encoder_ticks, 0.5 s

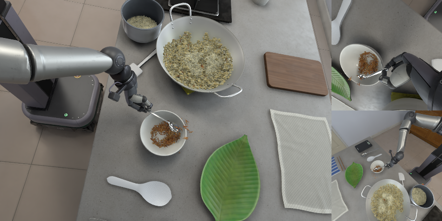R joints 111 55 41 102 54 49 82, 572 -306 81, 90 -31 -32, -33 2 -94, 0, tips 16 32 91, 16 42 91, 5 38 53, -8 37 47. Torso joints 817. Camera 548 -543 682, 11 37 -92, 98 9 15
3315,2675,2513,3211,2662,2611,2980,0,16,32,91,16,42,91,5,38,53,-8,37,47,817

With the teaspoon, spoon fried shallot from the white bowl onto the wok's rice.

3215,2804,2567,3323,2177,2608,3351,0,18,46,82,19,28,80,5,38,53,-8,36,47,817
